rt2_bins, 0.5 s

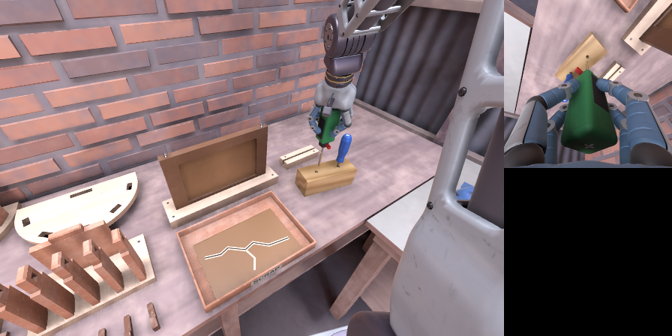R 793 -152 245, 22 -16 -96, 59 80 0, 23, tips 19 -19 146, 18 20 146, -18 17 146, -18 -17 145. Base. Head -12 41. Camera 289 173 581, 74 -16 -66, -21 -98 0

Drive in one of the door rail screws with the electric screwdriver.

0 127 154 140 128 129 139 240 128 128 128 128 128 128 128 128 128 128 128 128 128 128 128 128 128
